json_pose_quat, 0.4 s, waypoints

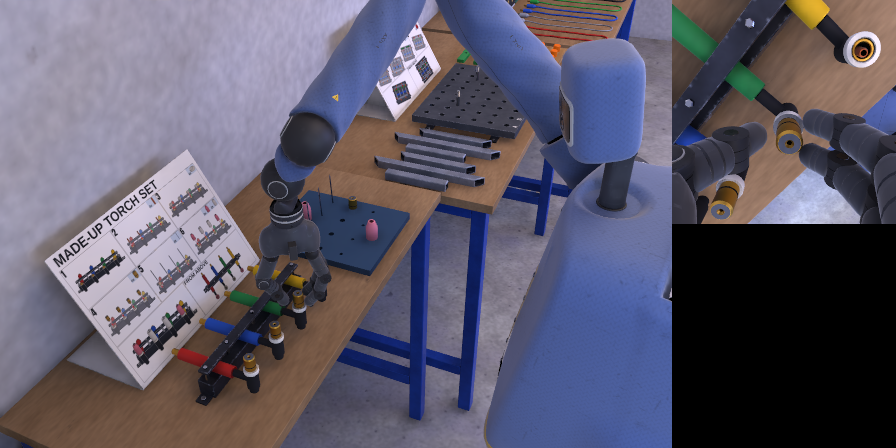R 569 127 88, 0 -1 -100, -73 -68 0, 27, tips 0 -25 177, 15 24 178, -15 24 178. Base. Camera -79 963 998, 45 -68 -58, -86 -52 -5
{"arm": {"position": [0.569, 0.127, 0.088], "rotation": [0.002, 0.916, -0.400, 0.002], "gripper": 0.027, "thumb": [0.000, -0.025, 0.177], "index": [0.015, 0.024, 0.178], "middle": [-0.015, 0.024, 0.178]}, "base": [0.000, 0.000, 0.000]}

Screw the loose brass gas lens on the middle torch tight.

{"arm": {"position": [0.567, 0.128, 0.088], "rotation": [0.002, 1.000, -0.004, 0.002]}}
